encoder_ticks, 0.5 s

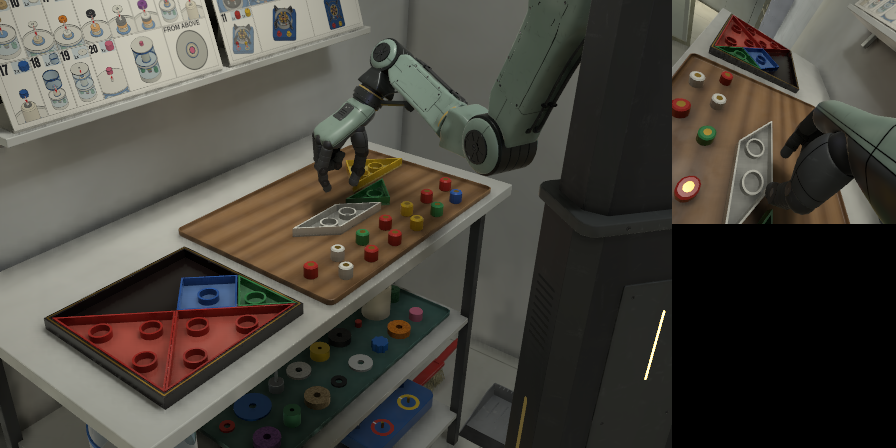R joints -15 16 88 38 -101 -80, 507 239 86, 0 0 -100, -24 97 0, 24, tips 19 26 149, 20 86 150, 8 52 89, -13 49 79. Torso joints 729. Base. Camera -795 565 718, 85 -21 -48, -23 -97 1
1881,2235,3054,2479,896,1136,24,19,26,149,20,86,150,8,52,89,-13,49,79,729,0,0,2048

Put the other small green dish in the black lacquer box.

1946,2337,2873,2464,814,890,20,20,28,149,20,84,150,8,53,89,-13,49,80,729,0,0,2048
